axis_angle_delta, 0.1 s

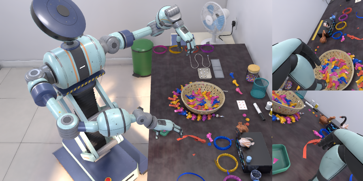R 618 137 70, 10 14 -98, 59 79 17, 96, tips 15 -12 123, 21 106 124, 4 106 125, -13 107 122. L 414 472 318, 0 0 -100, -100 -1 0, 37, tips 15 -22 124, 21 -73 126, 4 -73 125, -12 -74 122. Camera 1205 -488 1133, -60 46 -66, 66 75 -8

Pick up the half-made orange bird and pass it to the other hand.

right position: 0.1 0.0 -1.9; rotation: 0.78 0.19 0.60 0.1; ring: 0.0 0.0 0.0
left position: 0.0 0.0 0.0; rotation: 0.13 -0.37 -0.92 0.1; gripper: 3.9; thumb: 0.0 0.2 0.0; index: 0.0 -0.1 0.0; middle: 0.0 -0.1 0.0; ring: 0.0 -0.1 0.0
